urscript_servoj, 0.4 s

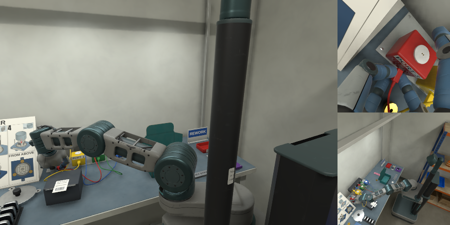R joints -60 11 69 38 38 42 108, 677 502 33, 58 -3 -81, -5 -100 0, 6, tips 0 -5 154, 93 0 157, 0 20 160, -24 0 158. Torso joints 570. Base. Camera -309 400 543, 86 -44 -27, -45 -89 0
servoj([-1.0453, 0.1960, 1.2056, 0.6702, 0.6577, 0.7284, 1.8911])
rq_move(246)
set_thumb([0.000, -0.005, 0.154])
set_index([0.093, 0.000, 0.157])
set_middle([0.000, 0.020, 0.160])
set_ring([-0.024, 0.000, 0.158])
set_torso([0.570])
set_base([0.000, 0.000, 0.0000])

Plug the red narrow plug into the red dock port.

servoj([-0.8947, -0.0205, 1.3306, 0.4543, 0.8152, 0.8082, 1.7781])
rq_move(254)
set_thumb([0.000, -0.019, 0.162])
set_index([0.093, 0.000, 0.158])
set_middle([0.000, -0.008, 0.145])
set_torso([0.576])
set_base([0.000, 0.000, -0.0020])
